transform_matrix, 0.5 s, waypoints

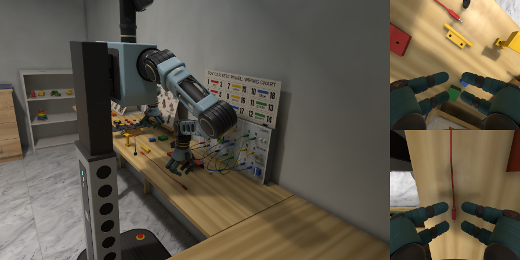R 196 -187 49, 0 3 -100, 100 -2 0, 18, tips 19 -17 109, 19 17 109, -19 17 109, -19 -17 109. L 301 277 113, 0 0 -100, -57 82 0, 18, tips 19 17 109, 19 -17 109, -19 -17 109, -19 17 109. Base. Camera -374 -1023 593, 57 76 -31, 80 -59 5
right matrix: 0.019 1.000 -0.001 0.196 0.999 -0.019 0.032 -0.187 0.032 -0.002 -0.999 0.049; gripper: 0.018; thumb: 0.019 -0.017 0.109; index: 0.019 0.017 0.109; middle: -0.019 0.017 0.109; ring: -0.019 -0.017 0.109
left matrix: -0.823 -0.568 0.002 0.301 -0.568 0.823 0.000 0.277 -0.002 -0.001 -1.000 0.113; gripper: 0.018; thumb: 0.019 0.017 0.109; index: 0.019 -0.017 0.109; middle: -0.019 -0.017 0.109; ring: -0.019 0.017 0.109
base: 0.000 0.000 0.000

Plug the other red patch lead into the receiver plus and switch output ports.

right matrix: 0.004 1.000 -0.005 0.192 0.999 -0.004 0.033 -0.187 0.033 -0.005 -0.999 -0.008; gripper: 0.019; thumb: 0.019 -0.017 0.110; index: 0.019 0.018 0.109; middle: -0.019 0.018 0.110; ring: -0.019 -0.017 0.110
left matrix: -0.823 -0.568 0.002 0.302 -0.568 0.823 0.000 0.277 -0.002 -0.002 -1.000 0.112; thumb: 0.019 0.018 0.109; index: 0.019 -0.018 0.109
